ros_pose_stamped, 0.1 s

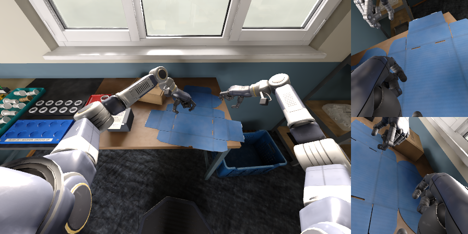R 651 -176 87, 8 25 -97, 30 92 26, 37, tips 15 10 115, 15 80 111, 6 44 74, -10 40 67, -22 39 60. L 573 47 62, -20 -7 -98, -34 94 0, 37, tips 15 -10 115, 15 -80 111, 6 -44 74, -10 -40 66, -22 -39 60. Base. Head 10 50. Camera 111 13 575, 63 11 -77, 17 -99 0
right_pose: {position: {x: 0.6509, y: -0.1762, z: 0.0869}, orientation: {x: 0.157, y: 0.979, z: 0.130, w: 0.019}}
right_gripper: {position: 0.0365}
right_thumb: {thumb_x: 0.0149, thumb_y: 0.0104, thumb_z: 0.1148}
right_index: {index_x: 0.0151, index_y: 0.0804, index_z: 0.1110}
right_middle: {middle_x: 0.0059, middle_y: 0.0436, middle_z: 0.0743}
right_ring: {ring_x: -0.0102, ring_y: 0.0404, ring_z: 0.0667}
right_little: {little_x: -0.0216, little_y: 0.0391, little_z: 0.0598}
left_pose: {position: {x: 0.5729, y: 0.0474, z: 0.0623}, orientation: {x: 0.170, y: -0.980, z: 0.019, w: 0.104}}
left_gripper: {position: 0.0366}
left_thumb: {thumb_x: 0.0155, thumb_y: -0.0104, thumb_z: 0.1148}
left_index: {index_x: 0.0152, index_y: -0.0804, index_z: 0.1110}
left_middle: {middle_x: 0.0061, middle_y: -0.0438, middle_z: 0.0743}
left_ring: {ring_x: -0.0102, ring_y: -0.0397, ring_z: 0.0664}
left_little: {little_x: -0.0216, little_y: -0.0389, little_z: 0.0598}
base: {forward: 0.0000, left: 0.0000, turn_left: 0.000}
head: {pan: 0.173, tilt: 0.874}

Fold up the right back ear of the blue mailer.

right_pose: {position: {x: 0.6511, y: -0.1757, z: 0.0791}, orientation: {x: 0.157, y: 0.979, z: 0.130, w: 0.019}}
right_gripper: {position: 0.0307}
right_thumb: {thumb_x: 0.0159, thumb_y: 0.0154, thumb_z: 0.1148}
right_index: {index_x: 0.0161, index_y: 0.0754, index_z: 0.1090}
right_middle: {middle_x: 0.0059, middle_y: 0.0436, middle_z: 0.0723}
right_ring: {ring_x: -0.0102, ring_y: 0.0404, ring_z: 0.0646}
right_little: {little_x: -0.0206, little_y: 0.0391, little_z: 0.0578}
left_pose: {position: {x: 0.5731, y: 0.0470, z: 0.0486}, orientation: {x: 0.170, y: -0.980, z: 0.019, w: 0.103}}
left_gripper: {position: 0.0308}
left_thumb: {thumb_x: 0.0155, thumb_y: -0.0154, thumb_z: 0.1148}
left_index: {index_x: 0.0162, index_y: -0.0754, index_z: 0.1090}
left_middle: {middle_x: 0.0061, middle_y: -0.0438, middle_z: 0.0723}
left_ring: {ring_x: -0.0102, ring_y: -0.0407, ring_z: 0.0644}
left_little: {little_x: -0.0206, little_y: -0.0389, little_z: 0.0578}
head: {pan: 0.171, tilt: 0.874}
